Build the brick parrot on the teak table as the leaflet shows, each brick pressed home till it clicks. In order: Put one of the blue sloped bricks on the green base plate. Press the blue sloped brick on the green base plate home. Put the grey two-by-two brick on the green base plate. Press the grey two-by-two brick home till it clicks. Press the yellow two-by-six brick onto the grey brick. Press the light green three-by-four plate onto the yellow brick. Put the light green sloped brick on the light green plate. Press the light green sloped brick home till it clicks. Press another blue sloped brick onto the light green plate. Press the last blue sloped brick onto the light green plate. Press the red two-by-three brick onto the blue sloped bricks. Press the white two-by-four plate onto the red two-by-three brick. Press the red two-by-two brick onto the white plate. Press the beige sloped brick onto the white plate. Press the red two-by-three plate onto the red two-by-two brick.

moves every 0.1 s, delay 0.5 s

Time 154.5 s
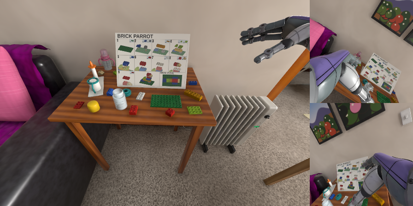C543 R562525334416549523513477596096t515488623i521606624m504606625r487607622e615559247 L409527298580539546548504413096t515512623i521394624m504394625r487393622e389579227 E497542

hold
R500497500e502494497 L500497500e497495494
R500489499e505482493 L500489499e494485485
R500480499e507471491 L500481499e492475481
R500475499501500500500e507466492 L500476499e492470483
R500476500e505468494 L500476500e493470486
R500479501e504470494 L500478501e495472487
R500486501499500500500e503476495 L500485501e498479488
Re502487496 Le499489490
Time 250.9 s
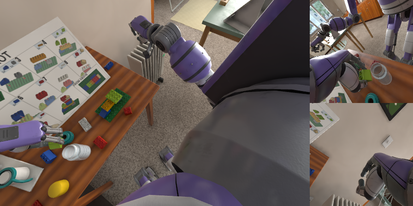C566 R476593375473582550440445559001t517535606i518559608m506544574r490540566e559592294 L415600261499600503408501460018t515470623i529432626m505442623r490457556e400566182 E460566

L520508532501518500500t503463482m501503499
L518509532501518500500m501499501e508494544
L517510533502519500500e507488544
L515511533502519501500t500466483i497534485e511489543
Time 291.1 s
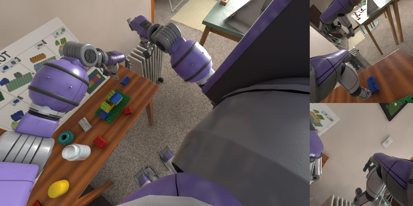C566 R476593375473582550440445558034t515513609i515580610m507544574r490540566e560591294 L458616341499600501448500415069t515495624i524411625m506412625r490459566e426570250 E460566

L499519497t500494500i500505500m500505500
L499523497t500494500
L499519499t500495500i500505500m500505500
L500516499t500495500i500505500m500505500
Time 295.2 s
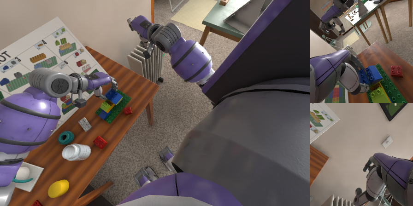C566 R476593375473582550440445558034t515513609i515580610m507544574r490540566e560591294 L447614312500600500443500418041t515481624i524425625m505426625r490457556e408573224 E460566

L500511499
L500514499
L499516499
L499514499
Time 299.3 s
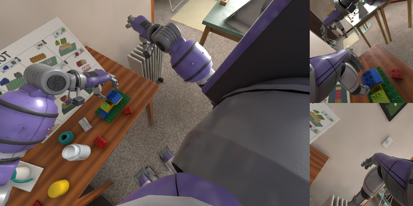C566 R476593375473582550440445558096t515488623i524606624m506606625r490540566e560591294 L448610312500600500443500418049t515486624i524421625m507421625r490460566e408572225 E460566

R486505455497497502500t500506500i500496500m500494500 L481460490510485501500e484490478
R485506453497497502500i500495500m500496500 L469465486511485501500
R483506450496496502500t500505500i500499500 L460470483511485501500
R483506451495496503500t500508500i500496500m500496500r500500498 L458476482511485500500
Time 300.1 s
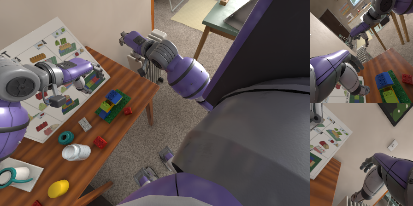C566 R469596352467584544439446558073t515503624i524592626m506591625r490540566e558596280 L439589309497599515461512409049t515486624i524421625m507421625r490460566e400567216 E460566

R484506452494496503500e505498487 L456482481510485503500
R484506453494496503500e506498490 L456482482509485503500
R484506452494495503500e504499490 L456481482508484504500
R484507451493495502500e501500492 L456481482507484504500
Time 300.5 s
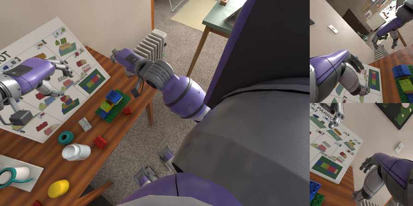C566 R462599331461585536438447558067t515507624i524590625m506588625r490540566e556599266 L421579301490595529481527405049t515486624i524421625m507421625r490460566e396563198 E460566

R483506451491495499500e493502499 L456480483506484505500
R482506452489495494500e483504510 L456479483505484505500
R482507453489496488500e470507517 L458480484503484503500
R482508453491497484500e459507518 L460481485503485501500
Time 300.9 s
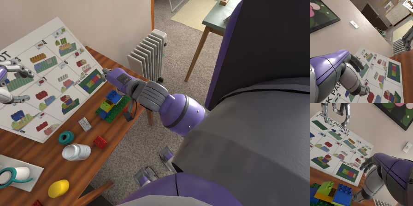C566 R455601310456586526437449559069t515505624i524589625m506589625r490540566e558599259 L401571293479590539501540409049t515486624i524421625m507421625r490460566e396558182 E460566

R482510454493497482500e452505508 L464483487503485499500
R483512458496497481500e452502491 L471485489504486498500
R486517466497497480500e456499489 L477488491505486497500
R490520477498497482500e464498503 L484492493505487497500
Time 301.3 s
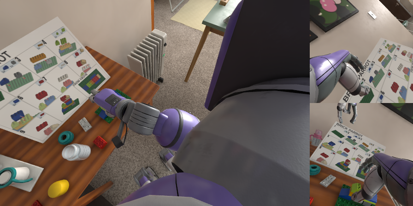C566 R448604288456589512432458560069t515505624i524589625m506589625r490540566e555600258 L382562286464584541519549415049t515486624i524421625m507421625r490460566e396553173 E460566

R494520489499498487500e477498515 L492496497503492498500
R497518497499499493500e489498518 L498499500
R500510500499499497500e497499511
Re500500504
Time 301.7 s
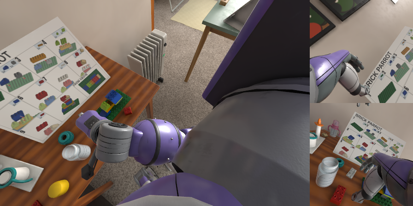C566 R441609268480598502422483560069t515505624i524589625m506589625r490540566e536602260 L366554280457583536538553424049t515486624i524421625m507421625r490460566e396551172 E460566

R500500500
hold
R500502500t500504500i500497500m500497500
R500511500t500506500i500495500m500495500
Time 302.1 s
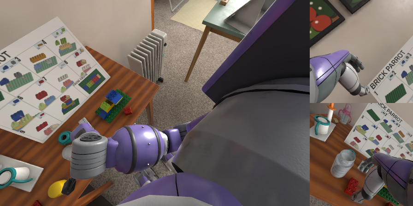C566 R439617262499600500419499558069t515505624i524589625m506589625r490540566e526601264 L362552278455582535548555432049t515486624i524421625m507421625r490460566e396552173 E460566

R500520501500501500500
R500522501t500505500i500495500m500495500
R500520500t500505500i500495500m500495500
R500515500i500495500m500495500
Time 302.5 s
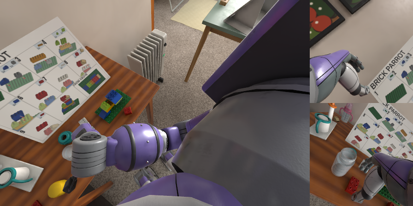C566 R439618262500600500418500558069t515505624i524589625m506589625r490540566e526601265 L362552278455582535548555432049t515486624i524421625m507421625r490460566e395552173 E460566

R500510500t500504500i500495500m500495500
R500505500t500504500i500495500m500495500
Rt500504500i500495500m500495500
Rt500504500i500495500m501495500
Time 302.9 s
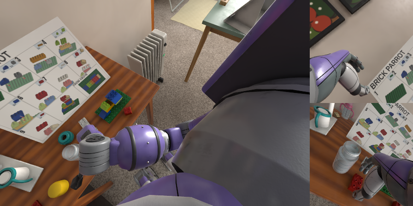C566 R439625262500600500419500559057t515511624i524583625m506583625r490540566e528601265 L362552278455582535548555432049t515486624i524421625m507421625r490460566e395552173 E460566

Rt500501500i500499500m501500500
Rt501518497i499493499m500493498r500500498
R500501500t503534490i498485496m499486495r500500497
Rt504545483i498478494m499479492r500500497
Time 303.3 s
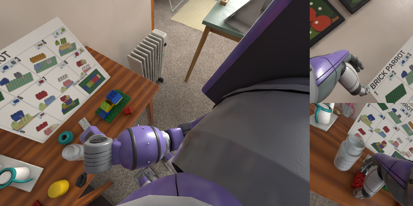C566 R439629262500600500419500559046t515516624i524577625m506577625r490540566e530601265 L362552278455582535548555432049t515486624i524421625m507421625r490460566e395552173 E460566

R500501500t504542484r500500497
Rt504543483i498476493m499477492r500500497
Rr500500497
Rr500500497
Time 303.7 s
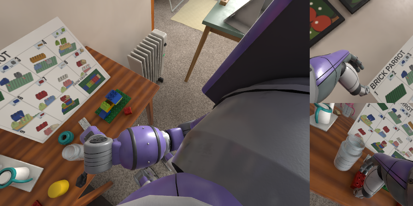C566 R439629262500600500419500559043t515517624i524575626m506576625r490540565e530601265 L362552278455582535548555432049t515486624i524421625m507421625r490460566e395552173 E460566

hold
R500499500r500501497
R501491500
R500481500500499501500e495499504
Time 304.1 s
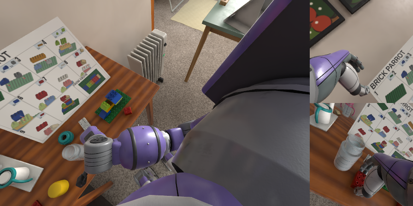C566 R439629262500600500419500559041t515519624i523575625m506575625r490540561e530601265 L362552278455582535548555432049t515486624i524421625m507421625r490460566e395552173 E460566

R500476501501493503500r500501499
R501477503501487505500
R503480508501483506500
R504482513501483507500r500501499 L500500500
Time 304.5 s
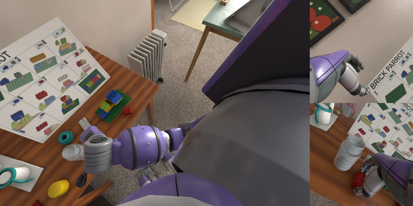C566 R439629262500600500419501559041t515519624i523575625m506575625r490541558e530601265 L362552278455582535548555432049t515486624i524421625m507421625r490460566e396552173 E460566

R505485517502483507500
R505488518503483507500
R505490519503482507500
R506491520503483507500
